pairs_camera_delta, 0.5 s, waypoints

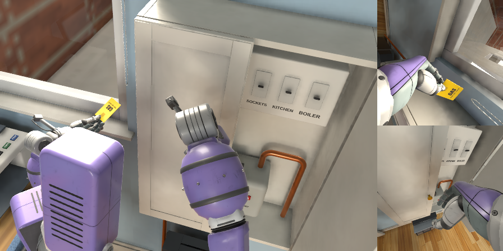R 24 66 909, -35 55 76, 80 -25 54, 39, tips 15 20 124, 21 74 126, 4 74 125, -12 73 122. L -318 -25 1283, 81 -55 21, 0 -36 -93, 0, tips 16 -44 123, 20 -54 125, 3 -51 125, -12 -45 120. Camera 1031, 7 -75 -66

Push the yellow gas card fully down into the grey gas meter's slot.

R: position x=-36 y=-52 z=+7 rotation rx=+12.6 ry=-9.0 rz=+7.1 grip=-15 thumb thumb_x=+0 thumb_y=+3 thumb_z=+0 index index_x=+0 index_y=-2 index_z=+0 middle middle_x=+0 middle_y=-2 middle_z=+1 ring ring_x=+0 ring_y=-2 ring_z=+0 | L: position x=+21 y=-29 z=-146 rotation rx=+23.5 ry=+13.2 rz=+17.9 thumb thumb_x=+4 thumb_y=-34 thumb_z=-20 index index_x=-1 index_y=+21 index_z=-10 middle middle_x=+1 middle_y=+12 middle_z=-7 ring ring_x=+0 ring_y=-1 ring_z=+0
